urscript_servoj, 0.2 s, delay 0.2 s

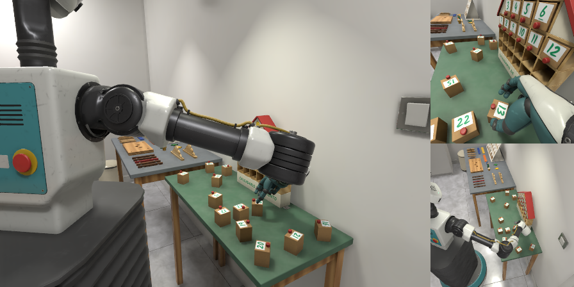R joints -10 75 89 114 -39 -10, 430 -480 77, 3 53 -85, 100 -6 0, 53, tips 15 13 124, 24 81 126, 6 81 125, -10 41 66, -22 39 59. Torso joints 284. Base. Camera -440 -421 506, 96 12 -24, 12 -99 -2
servoj([-0.1697, 1.3033, 1.5447, 1.9868, -0.6890, -0.1709])
rq_move(115)
set_thumb([0.015, 0.013, 0.124])
set_index([0.024, 0.081, 0.126])
set_middle([0.006, 0.081, 0.125])
set_ring([-0.010, 0.041, 0.066])
set_little([-0.022, 0.039, 0.059])
set_torso([0.284])
set_base([0.000, 0.000, 0.0000])

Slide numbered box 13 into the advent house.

servoj([-0.0759, 1.1429, 1.4727, 1.8411, -0.7812, -0.1964])
rq_move(144)
set_thumb([0.015, 0.018, 0.124])
set_index([0.024, 0.075, 0.125])
set_middle([0.006, 0.076, 0.125])
set_ring([-0.010, 0.041, 0.065])
set_base([0.000, 0.000, 0.0005])
